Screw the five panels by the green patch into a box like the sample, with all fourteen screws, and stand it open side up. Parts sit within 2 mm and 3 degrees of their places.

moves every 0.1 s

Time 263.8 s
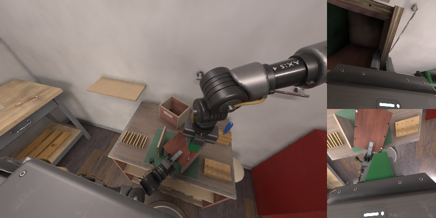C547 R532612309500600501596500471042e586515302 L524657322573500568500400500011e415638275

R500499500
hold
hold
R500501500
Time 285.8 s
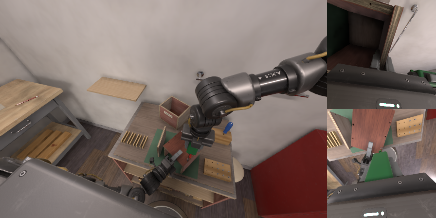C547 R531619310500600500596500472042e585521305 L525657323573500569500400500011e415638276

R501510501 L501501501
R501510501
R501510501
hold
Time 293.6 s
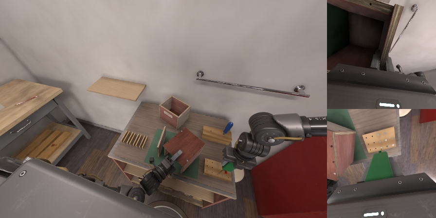C547 R579649302500600500596500471042e627544287 L524657322573500568500400500011e415638275

hold
hold
hold
R500501500
R500503500
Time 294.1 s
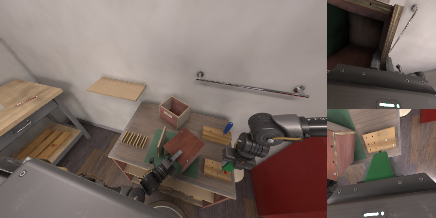C547 R578650302499600500596501471042e627545287 L524657322573500568500400500011e415638275

R500506500
R500507501
R500507501
R500506501
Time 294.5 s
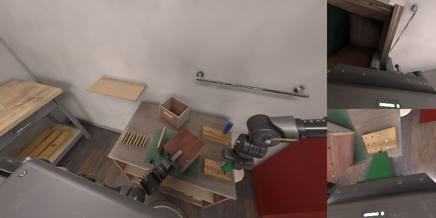C547 R578652302500600500596500471042e626547287 L524657322573500568500400500011e415638275

R500505500 L501501500
hold
R501502500
R501498500 L501501499
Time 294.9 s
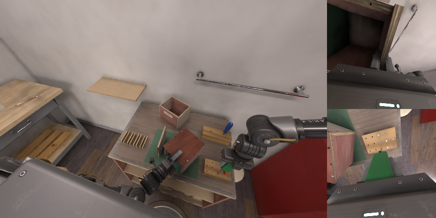C547 R579653302500600500596500471042e626548288 L525657323573500568500400500011e416638275

R500488499
R499475500 L500501499
R497460501
R494451502e497458497
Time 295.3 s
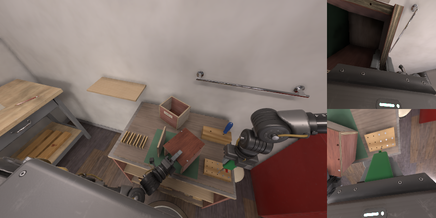C547 R578641302499600501596501471042e627541286 L524657322573500568500400500011e415638275

R489445505
R483445508
R475447512
R467453514
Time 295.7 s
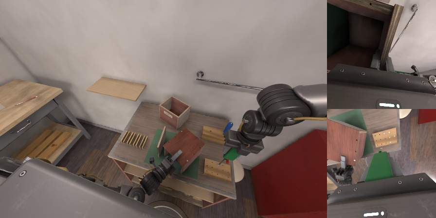C547 R570620306500600500596501471042e622523287 L524657323573500568500400500011e415638275

R459464518
R453475521e457480520
R450487522e453489523
R451495522e454495522
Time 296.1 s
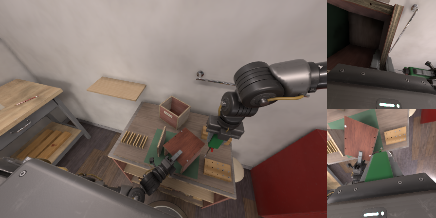C547 R551611314500600500596500471042e605514294 L525657322573500568500400500011e415638275

R461502517
R473503512
R488502506
R497500502
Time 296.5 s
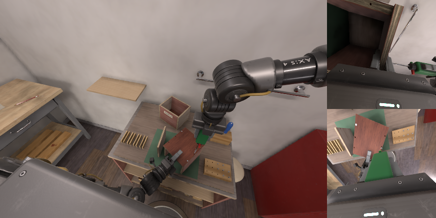C547 R542612318500600500596500471042e594515300 L525657322573500568500400500011e415638275

hold
hold
hold
R500501500
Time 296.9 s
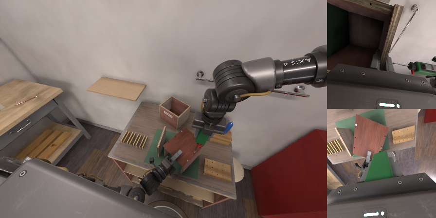C547 R542612318500600500596501471042e594516300 L525657322573500568500400500011e415638275

R500503500
R501507499
R501509499
R501510500
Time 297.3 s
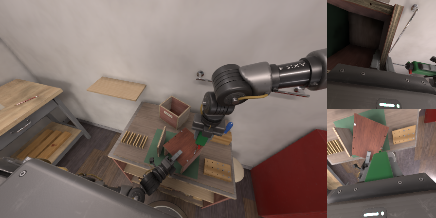C547 R542615318500600500596501471042e594518301 L524657322573500568500400500011e415638275

R500510501
R500508500
R500506500
R500503500
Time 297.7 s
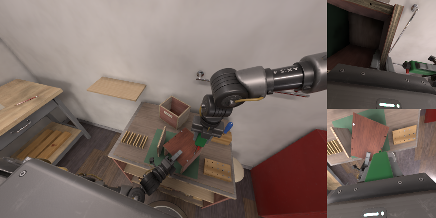C547 R542618319500600500596500471042e594520302 L525657323573500568500400500011e415638275

hold
R500503501
hold
R501504500
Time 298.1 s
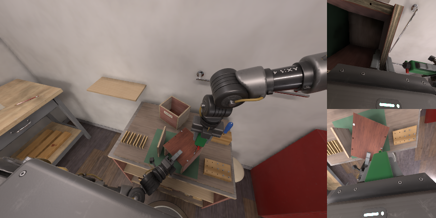C547 R542618319500600500596500471042e594520302 L525657323573500568500400500011e415638275

hold
hold
R500505500
hold
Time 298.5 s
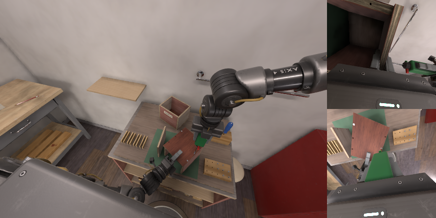C547 R542618319500600500596500471042e594520302 L525657323573500568500400500011e415638275

R501506501 L501501500
hold
hold
hold
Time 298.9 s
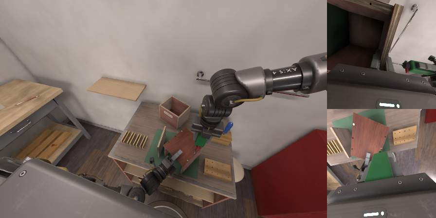C547 R542618319500600500596500471042e594521302 L525657323573500568500400500011e415638276

hold
hold
hold
hold
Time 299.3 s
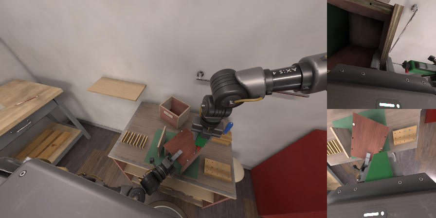C547 R542619319500600500596500471042e594521302 L525657323573500568500400500011e415638276

hold
hold
hold
R500505500
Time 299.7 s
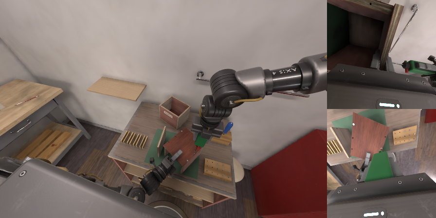C547 R542619319500600500596500472042e594521302 L525657323573500568500400500011e415638275

R500506500
R501508501
R501509501
R501510501
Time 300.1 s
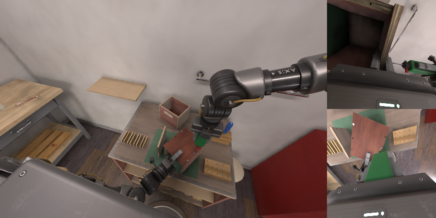C547 R542619319500600500596500472042e594521303 L525657323573500568500400500011e415638276

hold
R501511501
hold
hold
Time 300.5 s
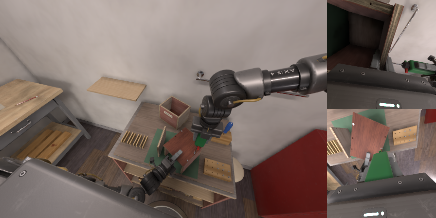C547 R542619319500600500596500472042e594521303 L525657323573500569500400500011e416638276

R501511501
hold
hold
hold
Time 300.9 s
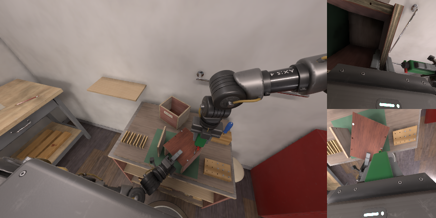C547 R542620319500600500596500472042e594522303 L525657323573500569500400500011e415638276

R501510501
R501510501
R501510501
R501510501
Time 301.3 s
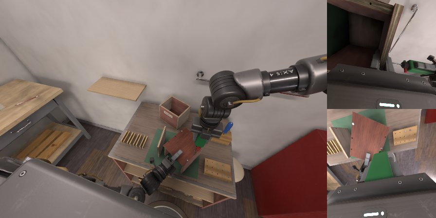C547 R542620319500600500596500472042e594522303 L525657323573500569500400500011e415638276

R501510501
R501510501
R501510501
R501510501
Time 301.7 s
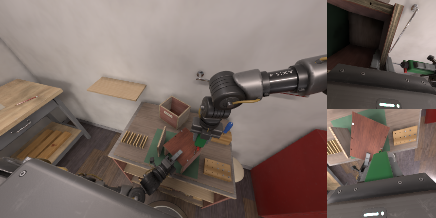C547 R542620319500600500596500472042e594522303 L525657323573500569500400500011e415638276

R501510501
R501510501
R501510501
R501510501
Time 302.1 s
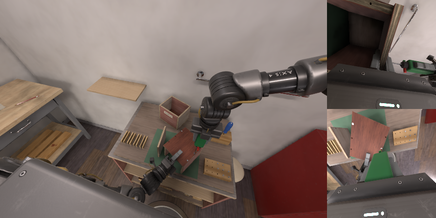C547 R542621319500600500596500472042e594523303 L525657323573500569500400500011e415638276

R501510501
R501510501
R501510501
R501511501
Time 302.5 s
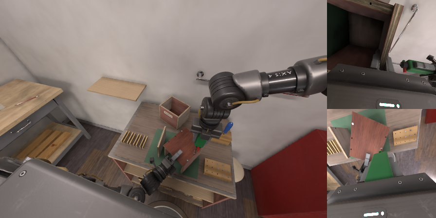C547 R542621319500600500596500472042e594523303 L525657323573500569500400500011e415638276

hold
hold
R501511501
hold
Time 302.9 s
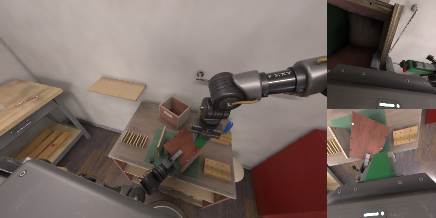C547 R542621319500600500596500472042e594523303 L525657323573500569500400500011e416638276

hold
R501511501
hold
hold
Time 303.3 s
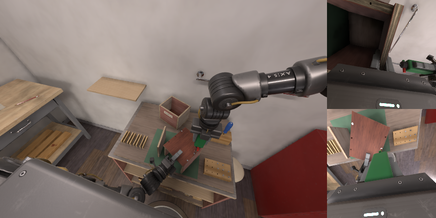C547 R542622319500600500596500472042e593523303 L525657323573500569500400500011e415638276

R501511501
hold
R501511501
R501512501
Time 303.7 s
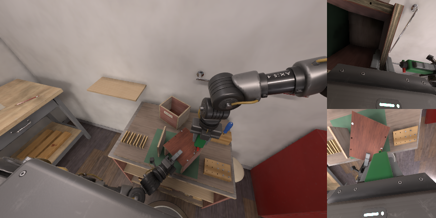C547 R542622319500600500596500472042e593523303 L525657323573500569500400500011e416638276

hold
hold
R501512501
hold
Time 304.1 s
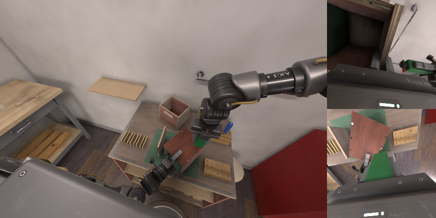C547 R542622319500600500596500473042e593523304 L525657323573500569500400500011e416638276

R501512501
R501512501
R501512501
R501513501
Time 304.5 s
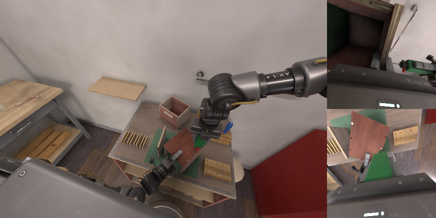C547 R542622319500600500596500473042e593524304 L525657323573500569500400500011e416638276

hold
hold
hold
hold
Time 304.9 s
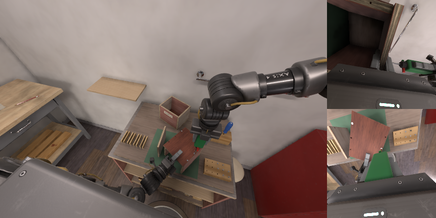C547 R542622319500600500596500473042e593524304 L525657323573500569500400500011e416638276

hold
hold
hold
hold
hold
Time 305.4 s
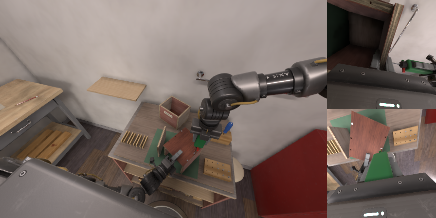C547 R542622319500600500596500472042e593524304 L525657323573500569500400500011e416638276

hold
hold
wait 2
R501509500
R501507500
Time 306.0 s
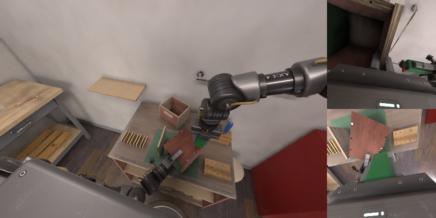C547 R542622319500600500596500472042e593524304 L525657323573500568500400500011e415638276

R501503500 L500501500
R500500499
L500501499
R500501500
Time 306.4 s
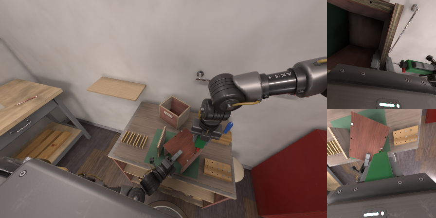C547 R542622318500600501596501472042e593523303 L525657322573500568500400500011e415638275

R500504500 L500501500
R500508501
R501511501 L500501501
R501514501
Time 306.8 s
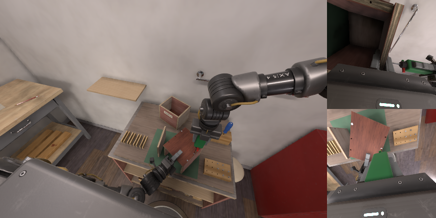C547 R542622319500600500596500472042e593524304 L525657323573500568500400500011e415638276

R501515501
L501501502
hold
hold
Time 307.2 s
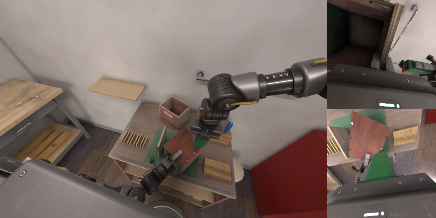C547 R542622320500600501596500473042e593524304 L525657323573500568500400500011e416638276

hold
hold
hold
R501512501 L500501501
R501508501
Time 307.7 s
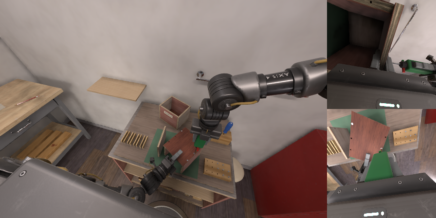C547 R542622320500600501596500472042e593524304 L525657323573500568500400500011e416638276

R501504500 L500501500
R501501499
Re499498500
hold
